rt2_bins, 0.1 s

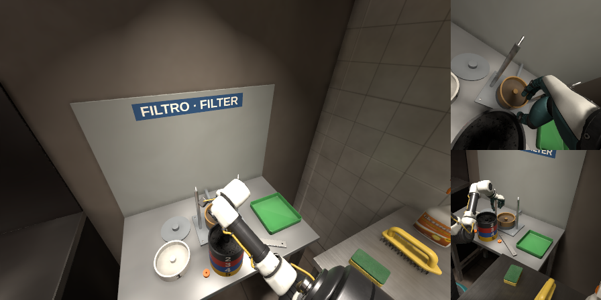R 436 -352 206, -1 0 -100, 92 -39 -1, 36, tips 15 22 124, 24 72 125, 6 72 125, -10 40 66, -21 39 60. Base. Camera 61 -62 790, 66 -54 -52, -63 -78 0

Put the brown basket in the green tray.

0 140 122 116 128 128 137 160 128 128 128 128 128 128 128 128 128 128 128 128 128 128 128 128 128 128
